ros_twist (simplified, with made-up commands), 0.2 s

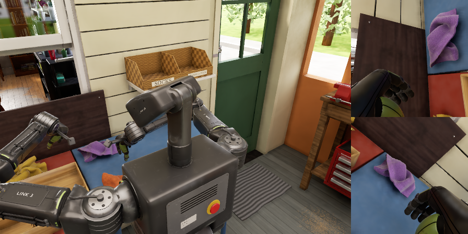R 450 19 894, 14 -1 -99, 99 1 14, 36, tips 15 22 124, 21 72 126, 4 72 125, -12 73 122, -28 74 110. L 602 265 967, 43 40 -81, -68 74 0, 38, tips 15 -20 124, 21 -73 125, 4 -73 125, -12 -74 122, -28 -76 109. Base. Camera -412 290 1536, 75 -48 -46, -55 -84 -2

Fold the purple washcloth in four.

right_twist: {linear: {x: 0.127, y: -0.017, z: -0.016}, angular: {x: 0.01, y: 0.03, z: 0.00}}
right_gripper: {position: 0.036}
right_thumb: {thumb_x: 0.000, thumb_y: 0.000, thumb_z: 0.000}
right_index: {index_x: 0.000, index_y: 0.000, index_z: 0.000}
right_middle: {middle_x: 0.000, middle_y: 0.000, middle_z: 0.000}
right_ring: {ring_x: 0.000, ring_y: 0.000, ring_z: 0.000}
right_little: {little_x: 0.000, little_y: 0.000, little_z: 0.000}
left_twist: {linear: {x: 0.000, y: 0.000, z: 0.000}, angular: {x: 0.00, y: 0.00, z: 0.00}}
left_gripper: {position: 0.038}
left_thumb: {thumb_x: 0.000, thumb_y: 0.000, thumb_z: 0.000}
left_index: {index_x: 0.000, index_y: 0.000, index_z: 0.000}
left_middle: {middle_x: 0.000, middle_y: 0.000, middle_z: 0.000}
left_ring: {ring_x: 0.000, ring_y: 0.000, ring_z: 0.000}
left_little: {little_x: 0.000, little_y: 0.000, little_z: 0.000}
cmd_vel: {linear: {x: 0.000, y: 0.000}, angular: {z: 0.00}}
